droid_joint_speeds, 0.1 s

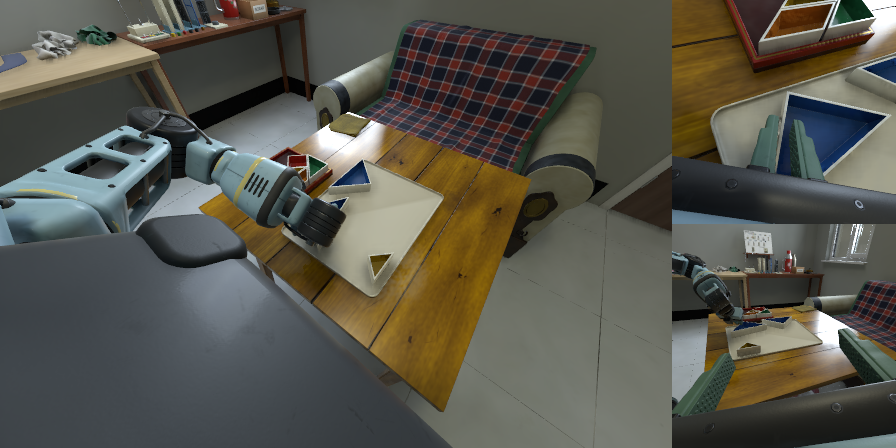R joints 44 33 23 117 112 -79 119, 469 -281 897, 36 93 -7, 91 -33 27, 110. L joints 110 55 -104 126 -146 106 134, 471 353 676, 37 59 -72, 85 -52 1, 14. Torso joints 252. Base. Head 40 52. Camera 218 48 1145, 47 40 -79, 64 -77 0

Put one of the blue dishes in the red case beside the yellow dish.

[0.00, 0.00, 0.00, -0.01, 0.00, 0.00, 0.00, 0.00, -0.10, -0.04, -0.03, -0.11, -0.10, -0.08, 0.02, 0.87, 0.000, 0.000, 0.000, 0.00, 0.00, 0.00]
